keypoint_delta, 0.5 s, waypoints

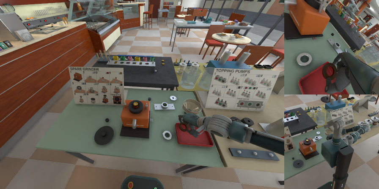R 259 566 268, -1 100 -1, -39 0 92, 31, tips 16 15 111, 16 78 111, 6 45 64, -10 43 57, -22 41 51. Base. Head 6 46. Camera 631, 0 72 70, 100 0 0

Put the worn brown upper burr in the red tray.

R522519488496500513506500485t501512497i501489497m500500500r500500500l500500500 B500500500
